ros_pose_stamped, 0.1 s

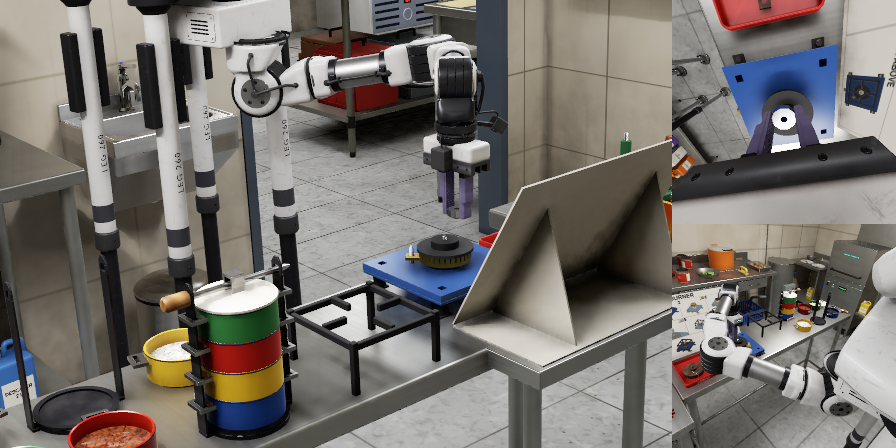R 805 -99 135, 0 -1 -100, 99 -13 0, 29. Camera 1888 -1534 760, -65 68 -34, 74 67 -5
pose: {position: {x: 0.8045, y: -0.0988, z: 0.1348}, orientation: {x: 0.750, y: 0.661, z: -0.003, w: 0.005}}
gripper: {position: 0.0288}

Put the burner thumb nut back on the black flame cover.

pose: {position: {x: 0.8014, y: -0.1210, z: 0.1288}, orientation: {x: 0.706, y: 0.709, z: -0.003, w: 0.005}}
gripper: {position: 0.0003}
